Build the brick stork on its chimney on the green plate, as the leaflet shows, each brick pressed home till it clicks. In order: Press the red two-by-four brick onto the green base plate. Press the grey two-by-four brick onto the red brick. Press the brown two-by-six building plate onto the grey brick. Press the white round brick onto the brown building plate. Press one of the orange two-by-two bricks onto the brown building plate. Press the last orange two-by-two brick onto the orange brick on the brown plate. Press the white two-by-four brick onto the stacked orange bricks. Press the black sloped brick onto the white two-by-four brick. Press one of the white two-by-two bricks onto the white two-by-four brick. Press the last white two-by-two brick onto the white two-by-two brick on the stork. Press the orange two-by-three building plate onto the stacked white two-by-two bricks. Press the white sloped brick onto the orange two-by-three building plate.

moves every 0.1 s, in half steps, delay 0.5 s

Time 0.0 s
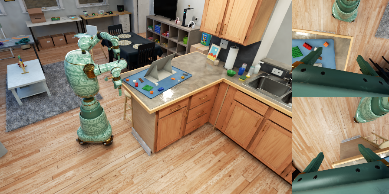C537 R439715562500600500453500588110e444680631 L418705711500600500453500588110e367654762

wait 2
B500498501
B500495502
R500500498 L500500498 B499492503
B499489503
B499487504
B499485505
B498483506
L498498500 B498480507
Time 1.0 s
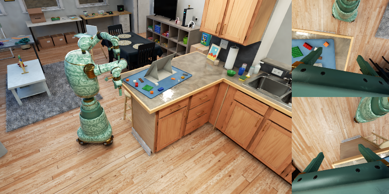C537 R440715561500600500452500588110e445680629 L419706710500600500452500588110e367654760

B498478508
B498475508
B498473509
B498471510
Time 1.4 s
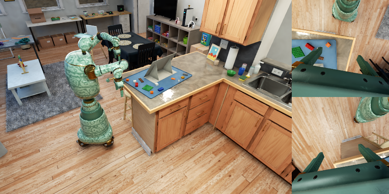C537 R444715556500600500451500587110e448680625 L421706706500600500451500587110e368654755

B497469511
B497467511
B497465512
B497463513
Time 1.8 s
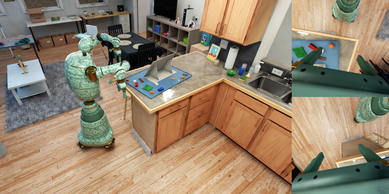C537 R451715549500600500449500586110e453680618 L423705698500600500449500586110e370654746

B497460514
B497459514
B497458514
B497456515
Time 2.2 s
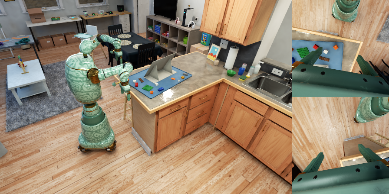C537 R460715541500600500446500584110e460680610 L428705688501600500446500584110e373654735

B496454516
B496453516
B496451516
B496450517
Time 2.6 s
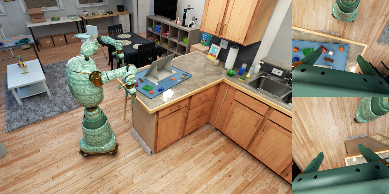C537 R473715530500600500443500582110e469680599 L434705676500600500443500582110e377654721

B496449518
B496449518
B496448518
B496447518
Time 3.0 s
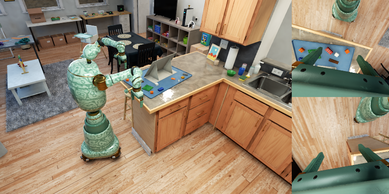C537 R487715519500600500439500579110e480680588 L441705663501600500439500579110e382654704

B496445518
B496445518
B496445519
B496445519
